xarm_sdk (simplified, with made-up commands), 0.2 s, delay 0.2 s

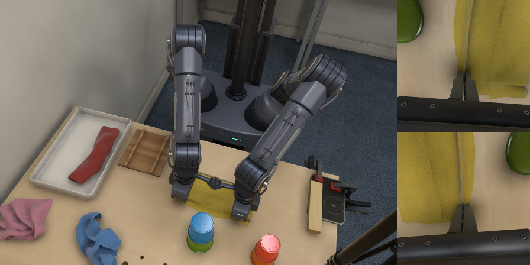R 523 -36 16, 1 0 -100, 100 0 1, 2. L 525 141 15, 2 0 -100, -100 0 -2, 2. Base. Camera 1049 124 988, -63 -16 -76, -31 95 6
right.set_servo_cartesian([522.6, -36.3, 15.6, 179.2, 0.3, 89.9])
right.set_gripper_position(16)
left.set_servo_cartesian([524.9, 141.4, 14.6, -178.7, -0.1, -90.0])
left.set_gripper_position(16)
base.move(0.0, 0.0, 0.0)

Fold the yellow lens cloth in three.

right.set_servo_cartesian([511.4, -36.2, 32.0, 169.9, 0.4, 90.0])
right.set_gripper_position(23)
left.set_servo_cartesian([512.9, 141.8, 31.1, -169.8, -0.3, -90.0])
left.set_gripper_position(26)
base.move(0.0, 0.3, 0.0)
